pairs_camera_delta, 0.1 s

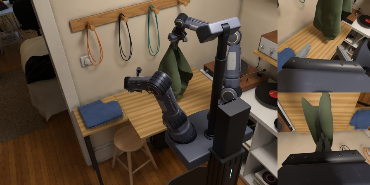R 238 -306 1760, -7 56 83, -89 34 -31, 5. L 51 -44 1687, 45 4 89, 86 26 -44, 91. Base. Camera 2173, -9 -78 -62

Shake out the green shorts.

R: position x=+0 y=-1 z=+0 rotation rx=+0.1 ry=-0.1 rz=+0.0 grip=-4 | L: position x=+0 y=+0 z=+0 | base forward=+0 left=+0 turn_left=+0.0
